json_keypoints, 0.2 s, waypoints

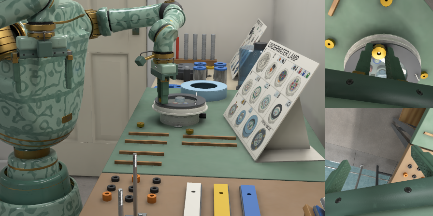R 358 -371 1038, -1 0 -100, 67 75 -1, 110. L 478 78 907, 0 0 -100, -69 72 0, 24. Base. Camera 1089 -1316 1319, -39 88 -28, 91 40 0
{"right": {"points": [358.7, -370.6, 1157.5, 314.4, -419.5, 1038.0, 401.0, -322.5, 1037.0]}, "left": {"points": [478.0, 78.1, 1027.5, 462.7, 93.8, 907.5, 493.0, 62.2, 907.5]}, "base": [0.0, 0.0, 0.000]}

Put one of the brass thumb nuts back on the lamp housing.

{"right": {"points": [359.1, -370.5, 1157.5, 314.8, -419.4, 1038.0, 401.3, -322.4, 1036.9]}, "left": {"points": [478.5, 77.8, 1026.0, 474.4, 93.4, 906.0, 482.1, 62.3, 906.0]}}
